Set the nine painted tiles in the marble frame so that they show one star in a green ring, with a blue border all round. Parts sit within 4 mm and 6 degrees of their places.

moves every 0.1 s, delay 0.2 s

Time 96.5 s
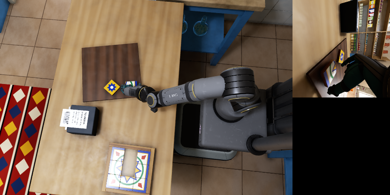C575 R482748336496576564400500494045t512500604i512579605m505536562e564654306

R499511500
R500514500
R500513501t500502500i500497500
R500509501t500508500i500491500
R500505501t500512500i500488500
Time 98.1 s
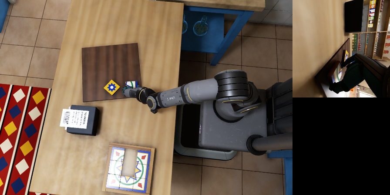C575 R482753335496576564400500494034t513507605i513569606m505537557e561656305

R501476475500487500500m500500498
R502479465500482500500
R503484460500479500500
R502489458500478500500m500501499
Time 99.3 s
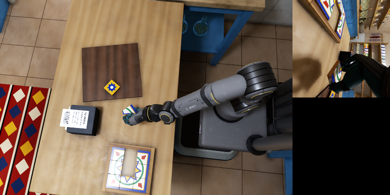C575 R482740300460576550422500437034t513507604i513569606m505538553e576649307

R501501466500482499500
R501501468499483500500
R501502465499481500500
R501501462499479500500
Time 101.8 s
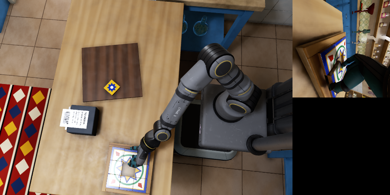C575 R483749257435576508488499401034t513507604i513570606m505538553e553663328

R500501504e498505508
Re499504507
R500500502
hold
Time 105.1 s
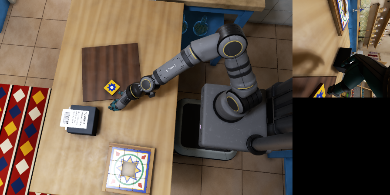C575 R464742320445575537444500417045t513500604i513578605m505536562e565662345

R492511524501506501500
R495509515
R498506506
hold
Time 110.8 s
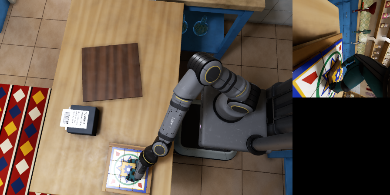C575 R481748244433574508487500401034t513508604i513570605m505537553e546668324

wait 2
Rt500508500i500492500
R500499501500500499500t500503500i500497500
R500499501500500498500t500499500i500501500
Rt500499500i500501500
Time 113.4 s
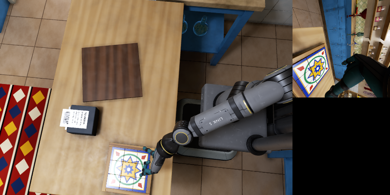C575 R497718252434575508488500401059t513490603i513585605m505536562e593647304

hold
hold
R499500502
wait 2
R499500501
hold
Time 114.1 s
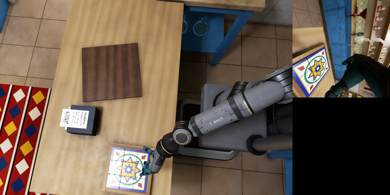C575 R497718252434575508487500401059t513490603i513585605m505536562e594648304

hold
hold
hold
hold
hold
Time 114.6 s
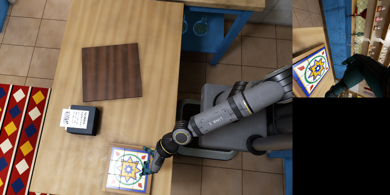C575 R497718252434575508487500401059t513490603i513585605m505536562e593647304

hold
hold
hold
hold
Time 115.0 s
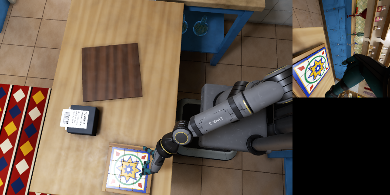C575 R497718252434575508487500401059t513490603i513585605m505536562e593647304

done
